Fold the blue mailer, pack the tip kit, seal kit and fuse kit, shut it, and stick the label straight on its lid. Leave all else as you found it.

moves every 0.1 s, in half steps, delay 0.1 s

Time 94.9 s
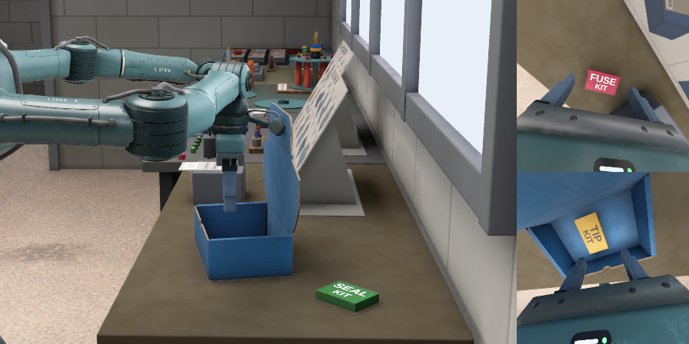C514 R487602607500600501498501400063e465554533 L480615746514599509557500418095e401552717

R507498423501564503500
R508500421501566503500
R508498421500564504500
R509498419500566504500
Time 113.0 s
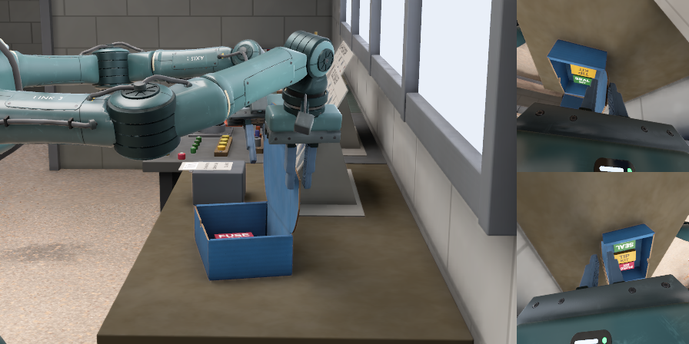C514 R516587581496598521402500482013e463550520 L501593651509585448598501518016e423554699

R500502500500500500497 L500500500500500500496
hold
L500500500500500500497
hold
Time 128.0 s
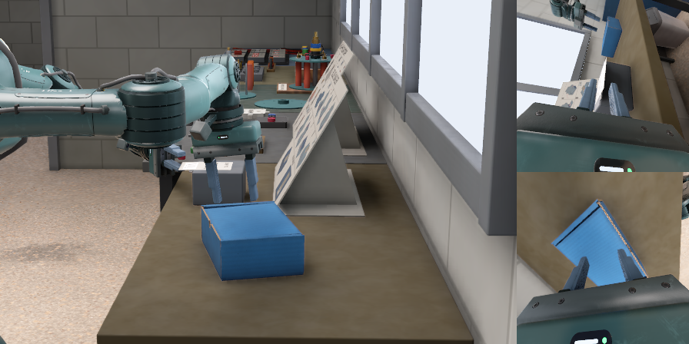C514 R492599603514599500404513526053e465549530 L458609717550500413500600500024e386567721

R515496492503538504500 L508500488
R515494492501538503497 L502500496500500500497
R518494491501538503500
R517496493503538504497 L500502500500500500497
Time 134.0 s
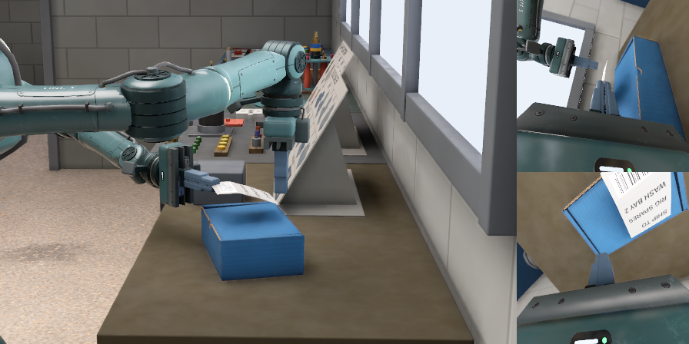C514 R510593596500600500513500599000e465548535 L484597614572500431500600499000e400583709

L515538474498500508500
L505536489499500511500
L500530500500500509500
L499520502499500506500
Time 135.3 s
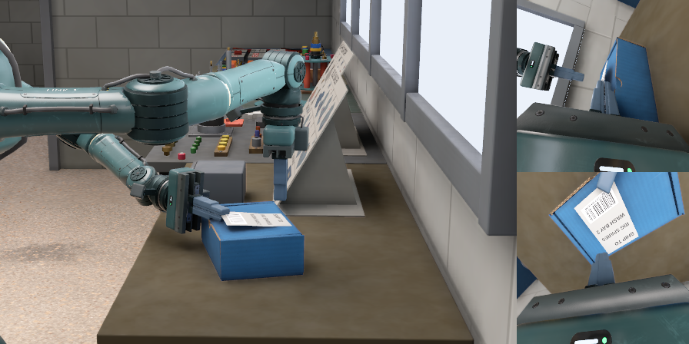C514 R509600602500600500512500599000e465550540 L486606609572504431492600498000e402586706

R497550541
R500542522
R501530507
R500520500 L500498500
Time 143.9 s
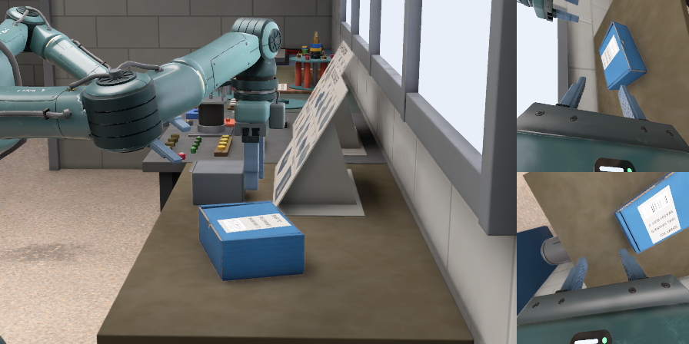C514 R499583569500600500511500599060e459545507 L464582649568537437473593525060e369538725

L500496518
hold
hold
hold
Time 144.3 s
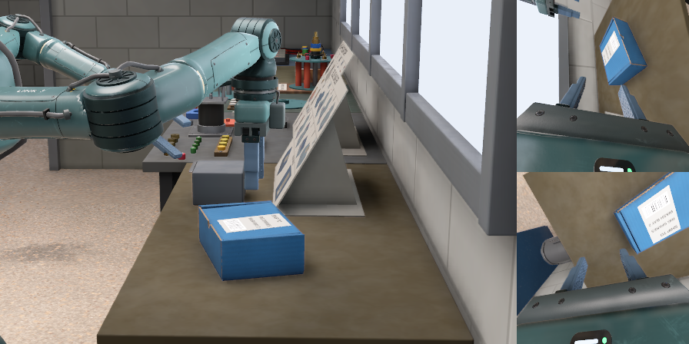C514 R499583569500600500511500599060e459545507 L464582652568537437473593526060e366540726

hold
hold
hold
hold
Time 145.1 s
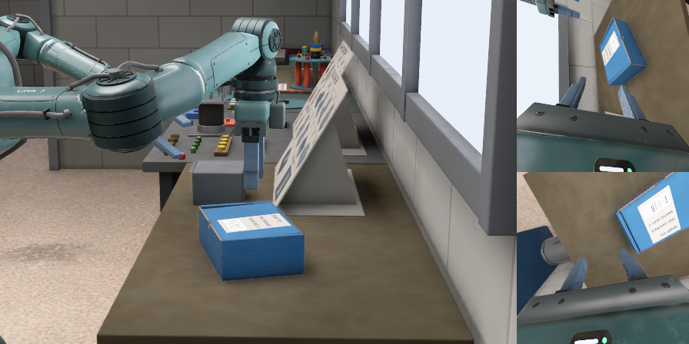C514 R499583569500600500511500599060e459545507 L464582652568537437473593525060e366540726

done
